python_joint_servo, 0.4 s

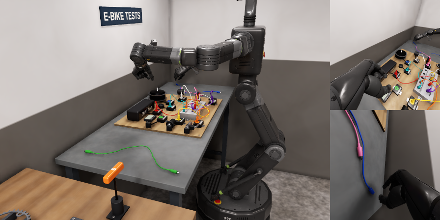R joints 53 57 -71 51 -57 23 77, 598 -531 879, 49 -39 -78, 63 78 0, 10, tips 15 29 124, 16 64 126, 6 44 74, -10 40 66, -21 39 59. L joints 77 76 -74 77 133 -75 -24, 436 396 1114, -29 -50 -82, -86 51 0, 11, tips 15 -29 125, 15 -66 126, 6 -43 74, -10 -40 66, -22 -39 59. Torso joints 388. Base. Camera -112 1570 1421, 35 -87 -35, -93 -36 -2
right.servo_j([0.925, 0.986, -1.235, 0.886, -1.001, 0.404, 1.342])
right.gripper.move(0.010)
right.move_thumb(0.015, 0.029, 0.124)
right.move_index(0.016, 0.064, 0.126)
right.move_middle(0.006, 0.044, 0.074)
right.move_ring(-0.010, 0.040, 0.066)
right.move_little(-0.021, 0.039, 0.059)
left.servo_j([1.351, 1.332, -1.300, 1.342, 2.317, -1.310, -0.411])
left.gripper.move(0.011)
left.move_thumb(0.015, -0.029, 0.125)
left.move_index(0.015, -0.066, 0.126)
left.move_middle(0.006, -0.043, 0.074)
left.move_ring(-0.010, -0.040, 0.066)
left.move_little(-0.022, -0.039, 0.059)
torso.move(0.388)
base.move(0.000, 0.000, 0.000)

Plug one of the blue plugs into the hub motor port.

right.servo_j([0.906, 0.970, -1.214, 0.865, -0.988, 0.386, 1.302])
right.move_index(0.015, 0.064, 0.126)
left.move_thumb(0.015, -0.028, 0.125)
left.move_index(0.015, -0.065, 0.125)
left.move_little(-0.021, -0.039, 0.059)
